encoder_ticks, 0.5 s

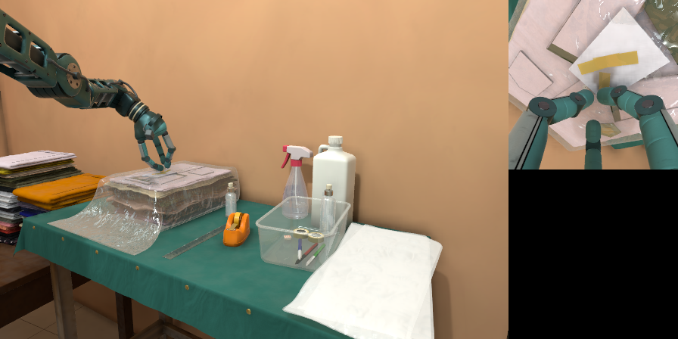R joints -28 62 27 -53 -86 -71, 683 186 139, 32 -9 -94, -28 94 -19, 23, tips 0 -8 153, 12 7 152, -32 19 153. Torso joints 628. Camera -76 -643 351, 81 54 -21, 55 -83 0
1727,2751,2359,1446,1065,1235,23,0,-8,153,12,7,152,-32,19,153,628

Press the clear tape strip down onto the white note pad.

1727,2753,2347,1445,1072,1243,22,0,-8,153,12,7,153,-32,18,153,628
